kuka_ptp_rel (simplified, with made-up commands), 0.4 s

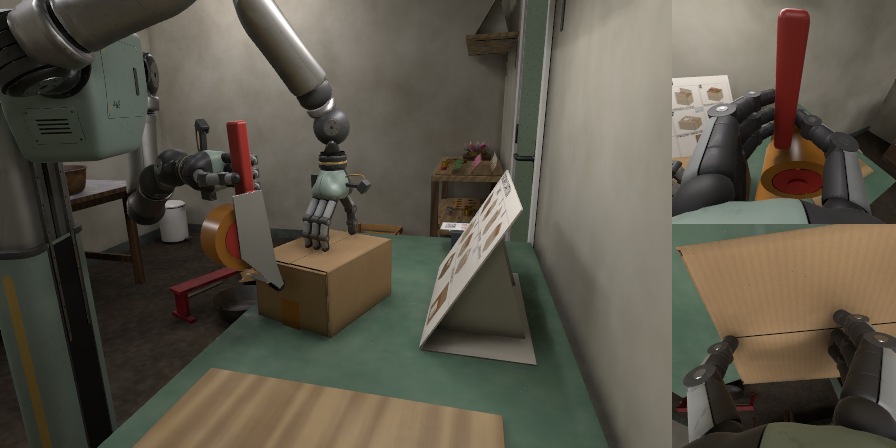R joints 116 2 -146 89 -36 26 -53, 570 -84 151, 0 -1 -100, -65 -76 0, 110, tips 0 -65 145, 23 62 147, 0 62 147, -23 63 146. L joints -2 -3 -64 116 19 -25 76, 405 -264 315, 69 -73 1, -73 -68 -4, 16, tips 0 18 144, 23 -16 146, 0 -16 146, -23 -15 147. Torso joints 784. Base. Camera 520 -1016 427, 5 96 -26, 100 -6 -3

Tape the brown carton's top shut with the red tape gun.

R: PTP_REL {A1 -0.08, A2 0.01, A3 -0.04, A4 -0.04, A5 0.05, A6 -0.04, A7 -0.03}
R: GRIP(108.7)
L: PTP_REL {A1 -0.29, A2 -2.00, A3 -2.27, A4 -4.42, A5 6.81, A6 3.85, A7 -1.86}
L: GRIP(1.2)
